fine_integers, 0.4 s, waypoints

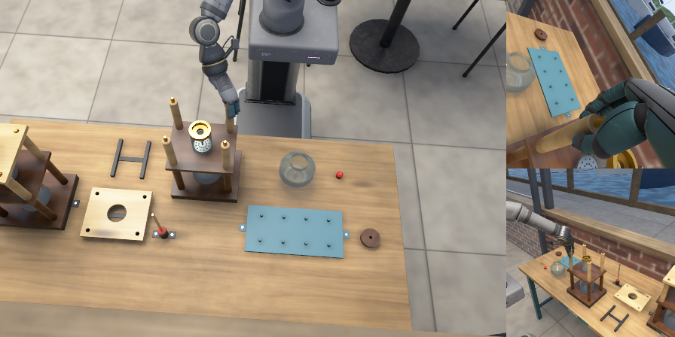R 472 -133 305, 2 0 -100, 86 50 2, 16, tips 11 25 104, 18 54 105, 4 53 105. Base. Camera 1095 -57 1206, -45 0 -90, -6 100 3
47240,-13327,30513,15583,27044,191,1581,1111,2472,10428,1811,5352,10492,352,5275,10523,0,0,0

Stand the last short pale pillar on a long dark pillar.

47231,-13292,30474,15582,27042,192,1619,1121,2397,10381,1844,5415,10481,337,5384,10525,-3,-3,0
